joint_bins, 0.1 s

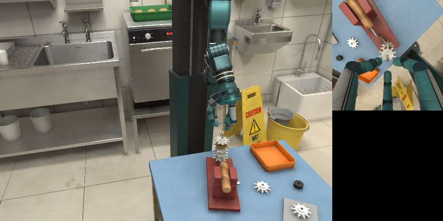R joints 32 5 131 19 -99 159, 381 -146 1060, 1 0 -100, -100 3 -1, 28, tips 0 -23 152, 19 11 152, -19 11 152. Torso joints 830. Base. Camera 1061 -639 1591, -80 33 -50, 39 92 -2

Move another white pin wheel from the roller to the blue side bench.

128 128 128 128 128 128 49 128 128 128 128 128 128 128 128 128 128 128 128 128
